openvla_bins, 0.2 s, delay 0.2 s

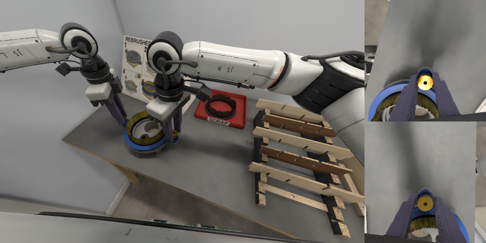R -30 42 424, 0 66 75, -54 63 -55, 36. L -233 -14 473, 0 65 76, -15 -75 65, 27. Base. Head 5 49. Camera 446, 0 -66 -76

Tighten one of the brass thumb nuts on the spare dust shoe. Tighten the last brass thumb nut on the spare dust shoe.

128 128 128 128 128 128 0 128 128 128 128 128 128 0 128 128 128 128 128
